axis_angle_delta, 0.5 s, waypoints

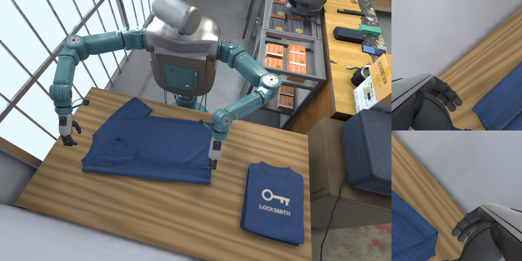R 645 -399 169, 1 0 -100, 100 7 1, 44, tips 15 17 124, 21 77 126, 4 76 125. L 624 245 145, 1 0 -100, -100 -7 -1, 44, tips 15 -17 124, 21 -76 126, 4 -76 125. Base. Camera 991 195 1045, -49 -5 -87, -17 98 4

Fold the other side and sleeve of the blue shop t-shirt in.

right position: -16.8 7.0 -2.6; rotation: -0.11 0.97 0.24 9.8; thumb: 0.0 0.0 0.0; index: 0.0 0.0 -0.1; middle: 0.0 0.0 0.0
left position: -11.3 -0.4 -2.7; rotation: -0.06 0.88 0.47 5.1; thumb: 0.0 0.0 0.0; index: 0.0 -0.1 0.0; middle: 0.0 0.0 0.0
base: 0.0 0.0 0.0
